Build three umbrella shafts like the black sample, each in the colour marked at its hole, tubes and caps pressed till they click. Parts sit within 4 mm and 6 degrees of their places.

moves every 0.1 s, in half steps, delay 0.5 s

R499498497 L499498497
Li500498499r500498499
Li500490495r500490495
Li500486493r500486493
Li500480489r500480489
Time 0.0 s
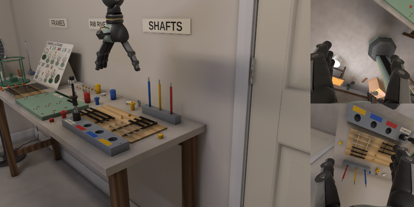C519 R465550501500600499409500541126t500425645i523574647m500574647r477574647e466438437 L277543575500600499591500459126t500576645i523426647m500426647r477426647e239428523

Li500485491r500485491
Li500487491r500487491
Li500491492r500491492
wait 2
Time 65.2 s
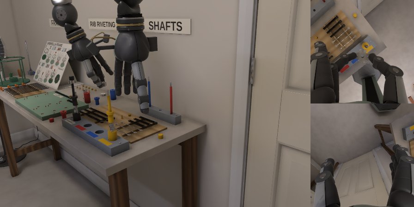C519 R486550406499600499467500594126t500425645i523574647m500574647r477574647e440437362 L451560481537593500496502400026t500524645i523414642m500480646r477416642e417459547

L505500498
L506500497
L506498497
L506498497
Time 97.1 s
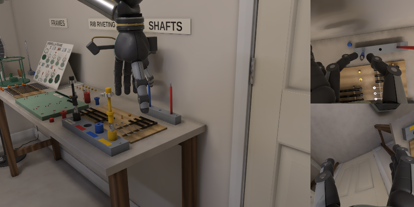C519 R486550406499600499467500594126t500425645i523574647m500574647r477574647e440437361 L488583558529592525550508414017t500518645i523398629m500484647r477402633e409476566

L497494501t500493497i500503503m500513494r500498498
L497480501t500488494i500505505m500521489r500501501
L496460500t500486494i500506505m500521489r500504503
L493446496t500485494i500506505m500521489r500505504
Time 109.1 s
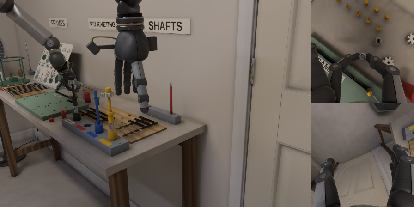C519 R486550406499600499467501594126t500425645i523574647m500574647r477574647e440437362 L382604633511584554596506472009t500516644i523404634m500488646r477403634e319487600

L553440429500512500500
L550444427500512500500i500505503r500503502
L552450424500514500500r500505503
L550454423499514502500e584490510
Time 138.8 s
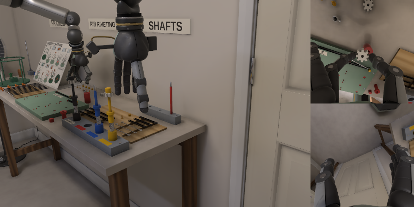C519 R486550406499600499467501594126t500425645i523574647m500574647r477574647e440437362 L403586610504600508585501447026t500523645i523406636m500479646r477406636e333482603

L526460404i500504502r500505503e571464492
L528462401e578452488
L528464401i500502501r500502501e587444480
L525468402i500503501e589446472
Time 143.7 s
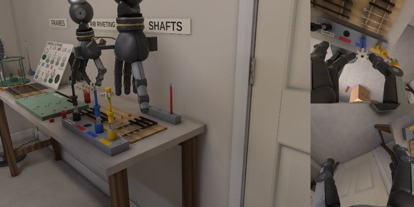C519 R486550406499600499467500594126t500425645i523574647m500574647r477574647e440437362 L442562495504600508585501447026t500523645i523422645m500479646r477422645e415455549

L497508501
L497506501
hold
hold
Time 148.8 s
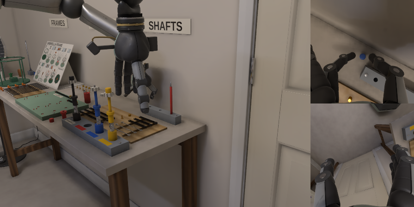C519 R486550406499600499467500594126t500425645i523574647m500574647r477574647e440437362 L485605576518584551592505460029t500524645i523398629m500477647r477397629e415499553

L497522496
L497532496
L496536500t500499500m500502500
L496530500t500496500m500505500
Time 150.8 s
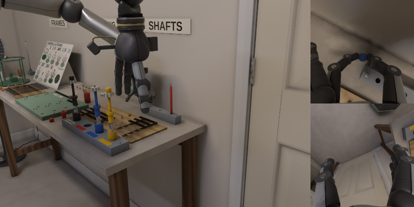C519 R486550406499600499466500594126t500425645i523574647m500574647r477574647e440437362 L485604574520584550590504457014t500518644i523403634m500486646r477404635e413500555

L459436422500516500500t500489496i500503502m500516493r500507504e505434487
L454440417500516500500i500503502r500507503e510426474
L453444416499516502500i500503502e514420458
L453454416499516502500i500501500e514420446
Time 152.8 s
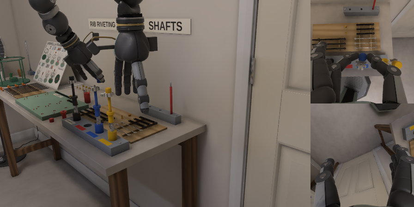C519 R486550406499600499467500594126t500425645i523574647m500574647r477574647e440437362 L447560498541584536560505420015t500519645i523418644m500486647r477419643e417445521

L487500495
L487500495
L487500495
L488500498
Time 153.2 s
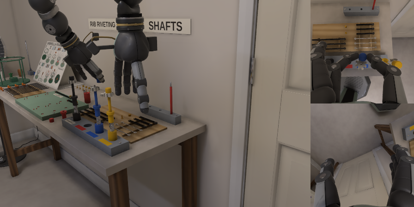C519 R486550406499600499467500594126t500425645i523574647m500574647r477574647e440437362 L446560498541584535560505420015t500519645i523418643m500486646r477418643e417445521

L488500498
L489500496
L490504497
L491506500
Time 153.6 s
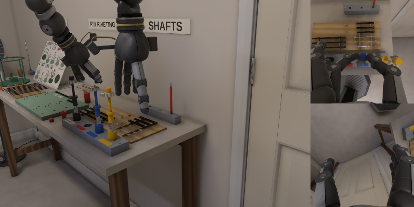C519 R486550406499600499467500594126t500425645i523574647m500574647r477574647e440437362 L444560496541584535560505420015t500518644i523417643m500486646r477418643e418445519

L493508501
L496510500
L497510501
L497510501i500501500m500508497
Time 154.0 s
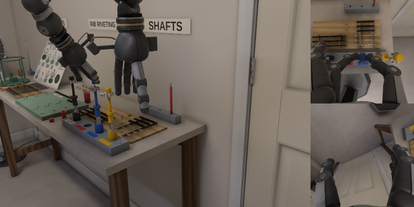C519 R486550406499600499467500594126t500425645i523574647m500574647r477574647e440437362 L442560495541584535560505420015t500518645i523417643m500485646r477418643e418445518

Lm500507498
L497496501t500495498i500501501m500509497r500501500
Li500502501r500502501
Li500503502r500503501
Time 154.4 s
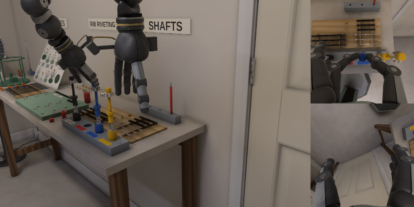C519 R486550406499600499467500594126t500425645i523574647m500574647r477574647e440437362 L442562495541584535560505420014t500518644i523417643m500486646r477418643e419447517

hold
hold
hold
L498492503t500496499m500507498r500499500
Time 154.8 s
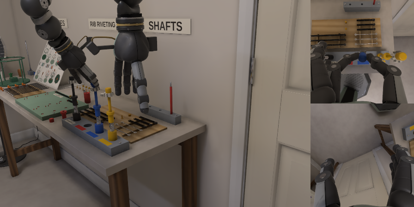C519 R486550406499600499467500594126t500425645i523574647m500574647r477574647e440437362 L442562495541584535560505420014t500518644i523418643m500486646r477419644e419447517

L500484504i500498499r500498499
L507484508r500498499
L514490512i500497498r500498499
L517494514
L517498514
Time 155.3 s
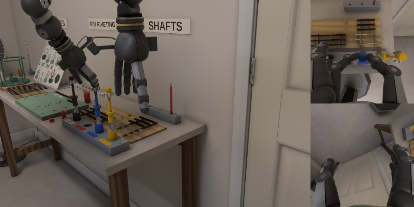C519 R486550406499600499467500594126t500425645i523574647m500574647r477574647e440437362 L442562495541584535560505420014t500518644i523421645m500486646r477421645e419447517

hold
L501498503
hold
hold
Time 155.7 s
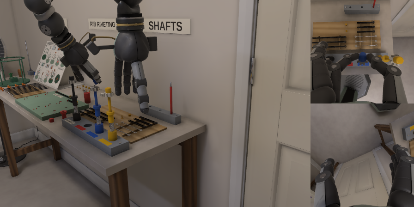C519 R486550406499600499467500594126t500425645i523574647m500574647r477574647e440437362 L444560497541584535560505420014t500518644i523419644m500486646r477419644e418445520

L494496499498500503500
L490494497494500506500
L489492496492500510500
L487494495493500512500
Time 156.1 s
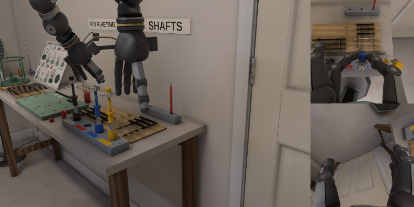C519 R486550406499600499467500594126t500425645i523574647m500574647r477574647e440437362 L446560498541584535560505420014t500518644i523418643m500486646r477419643e418445522

L488494493493500512500
L488496493491500511500
L490496494491500511500
L489498496491500511500
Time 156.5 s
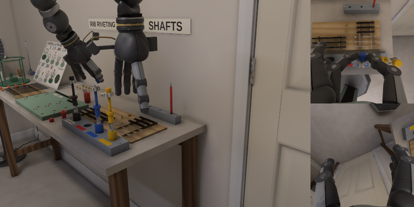C519 R486550406499600499467500594126t500425645i523574647m500574647r477574647e440437362 L445559497537587533559505420014t500518644i523418643m500486646r477419643e417444525

L489500496490500513500
L489500496490500513500
L489502496493500512500
L488504493493500512500
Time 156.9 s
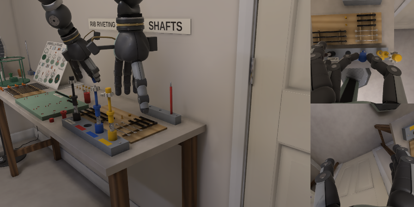C519 R486550406499600499467500594126t500425645i523574647m500574647r477574647e440437362 L443558496531591528559505419014t500518644i523418643m500486646r477419643e416444529

L490504494492500510500
L490504497493500508500
L491502500
L496500500499500502500
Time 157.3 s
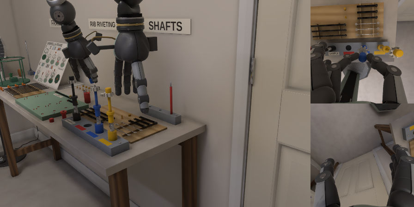C519 R486550406499600499467500594126t500425645i523574647m500574647r477574647e440437362 L441559494522595523559506419014t500518644i523418643m500486646r477419643e415444535

hold
hold
hold
L500500504
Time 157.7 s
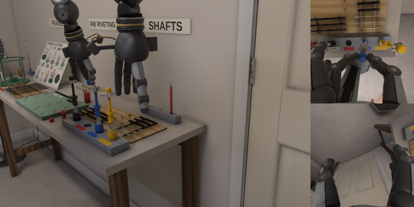C519 R486550406499600499467500594126t500425645i523574647m500574647r477574647e440437362 L439560493515597518558506419014t500518644i523418643m500486646r477419643e415446538

L503500506
L505498507
L507498508
L507500508
L505500507
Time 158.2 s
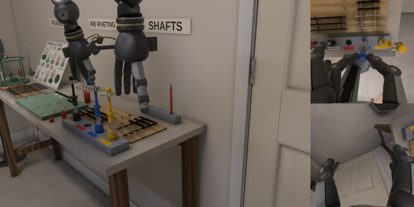C519 R486550406499600499467500594126t500425645i523574647m500574647r477574647e440437362 L439560493515597518558506419014t500518644i523418643m500486646r477419643e415446538

L503500506
L503502506
L502504505
L501506503
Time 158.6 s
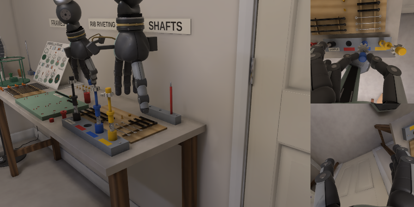C519 R486550406499600499467500594126t500425645i523574647m500574647r477574647e440437362 L441560494515597518558506419014t500518644i523418643m500486646r477419643e415446539

L499508502
L497508501
L497508501
L497508501
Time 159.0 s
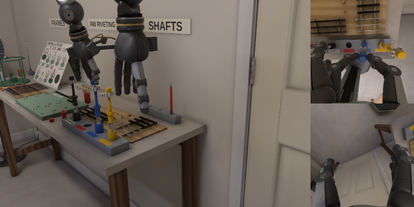C519 R486550406499600499467500594126t500425645i523574647m500574647r477574647e440437362 L442561495515597518558506419014t500518644i523418643m500486646r477419643e415447540

hold
L496502503
L496498503t500494498i500501501m500510496
Li500502501r500502501
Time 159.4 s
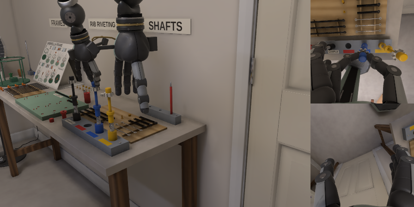C519 R486550406499600499467500594126t500425645i523574647m500574647r477574647e440437362 L443563496515597518558506419014t500518644i523418643m500486646r477419643e416448540

Li500503502r500503501
Li500503501
L497500501
hold
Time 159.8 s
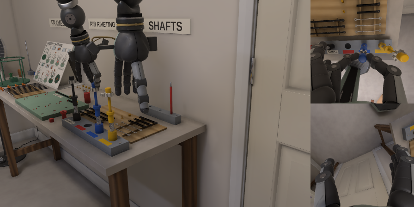C519 R486550406499600499467500594126t500425645i523574647m500574647r477574647e440437362 L443563496515597518558506419014t500518644i523418643m500486646r477419643e416449540

Lt500496499m500505498
L496500503t500499500i500499500m500501500
Lt500501500m500499500
hold
Lt500502500m500499500
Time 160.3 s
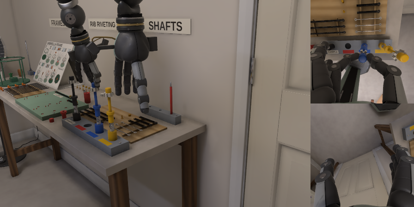C519 R486550406499600499467500594126t500425645i523574647m500574647r477574647e440437362 L443563496515597518558506419014t500518644i523422645m500486646r477422644e416449540

Lt500502500
Lt500505500m500496500
Lt500504500
Li500491495m500495500r500491495
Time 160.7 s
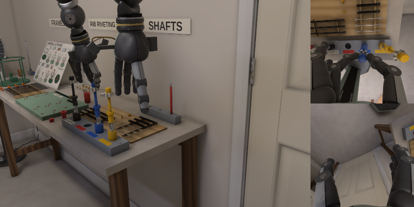C519 R486550406499600499467500594126t500425645i523574647m500574647r477574647e440437362 L443563496515597518558506419016t500519644i523421644m500485647r477422644e416449540

Lt500501500i500486492r500484491
Li500484490
Li500486490r500485490
Li500490492m500499500r500490492
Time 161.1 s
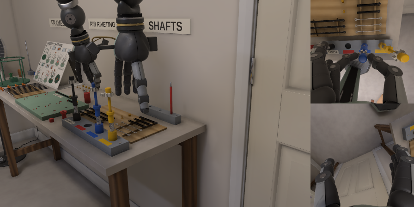C519 R486550406499600499467500594126t500425645i523574647m500574647r477574647e440437362 L443563496515597518558506419023t500523644i523421645m500482646r477422644e416449540

Li500493494
Lr500496497
Lr500498499
L497496501501500498500i500499499
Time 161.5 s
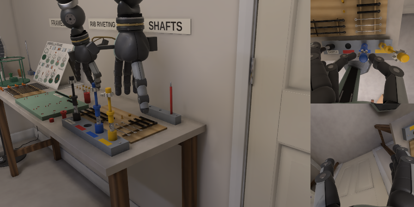C519 R486550406499600499467500594126t500425645i523574647m500574647r477574647e440437362 L443563496515597518558506419027t500524644i523407637m500479647r477407637e416449540

L497492501505500496500r500499500
L496490500507498495500t500498500m500503500
L497488498508498493500t500496500m500505500
L497488498509498491500m500505500
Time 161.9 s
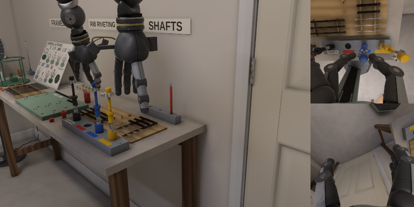C519 R486550406499600499467500594126t500425645i523574647m500574647r477574647e440437362 L443563496515597518558506419027t500524644i523398630m500478647r477398630e416449540

L497490498509498491500t500496500m500505500
L496490500511498492500t500496500m500505500
L494490499510498494500t500496500m500505500
L494492499507498495500t500496501m500505500
